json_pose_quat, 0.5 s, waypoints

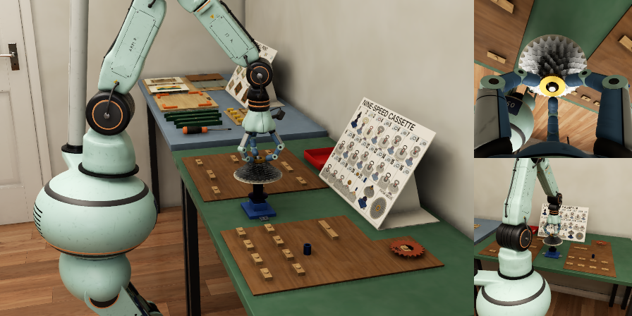R 354 -147 155, -1 1 -100, -20 -98 -1, 43, tips 0 -30 132, 25 15 132, -26 15 133. Base. Camera -362 -1550 718, 40 86 -33, 91 -42 -1
{"arm": {"position": [0.354, -0.147, 0.155], "rotation": [0.006, -0.995, 0.099, 0.004], "gripper": 0.043, "thumb": [0.000, -0.030, 0.132], "index": [0.025, 0.015, 0.132], "middle": [-0.026, 0.015, 0.133]}, "base": [0.000, 0.000, 0.000]}

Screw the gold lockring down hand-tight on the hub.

{"arm": {"rotation": [0.006, -0.900, -0.435, 0.002], "thumb": [0.000, -0.029, 0.132], "middle": [-0.026, 0.014, 0.133]}}
